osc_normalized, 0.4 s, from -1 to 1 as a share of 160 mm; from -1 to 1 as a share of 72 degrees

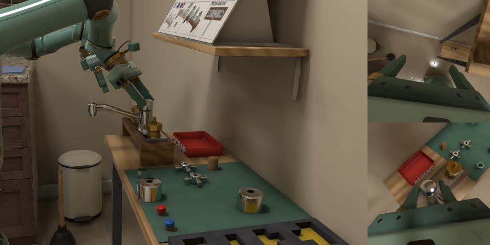R 550 -47 140, 56 -37 -74, -55 -84 0, 51. L 473 309 120, 34 -1 -94, 0 -100 0, 110. Base. Camera 298 -1183 385, 30 92 -25, 95 -30 4

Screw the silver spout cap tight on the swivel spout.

[0.000, -0.014, -0.005, 0.000, 0.008, 0.720, 0.08, 0.000, 0.000, 0.000, 0.000, 0.000, 0.000, -1.00, 0.000, 0.000, 0.000]
